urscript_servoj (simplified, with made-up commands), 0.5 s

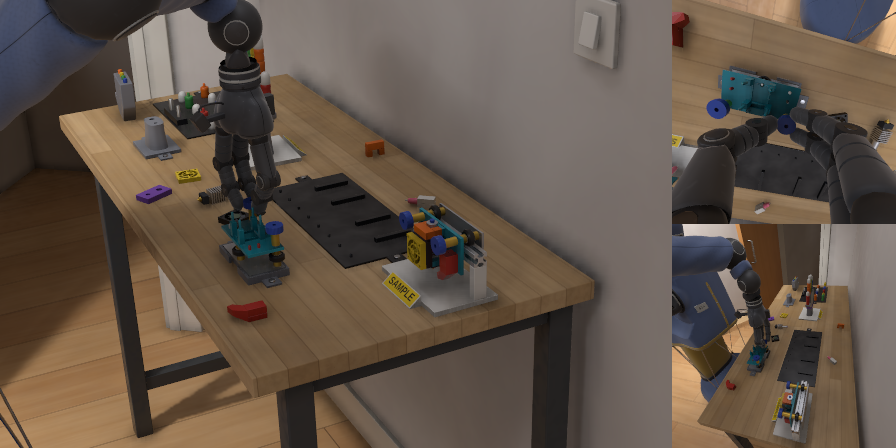R joints 132 34 -112 122 -74 29 63, 618 -127 87, 1 0 -100, -38 92 0, 15, tips 0 -19 176, 15 17 178, -15 19 178. Torso joints 403. Base. Camera 449 -1667 759, 17 89 -42, 98 -21 -5
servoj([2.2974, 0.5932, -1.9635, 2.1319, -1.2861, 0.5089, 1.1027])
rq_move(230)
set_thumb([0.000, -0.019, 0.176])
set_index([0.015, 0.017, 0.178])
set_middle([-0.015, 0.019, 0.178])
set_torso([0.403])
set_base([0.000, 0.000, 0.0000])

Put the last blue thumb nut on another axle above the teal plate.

servoj([2.3019, 0.5913, -1.9704, 2.1323, -1.2794, 0.5098, 1.1025])
rq_move(217)
set_thumb([0.000, -0.023, 0.177])
set_index([0.015, 0.021, 0.178])
set_middle([-0.015, 0.022, 0.178])
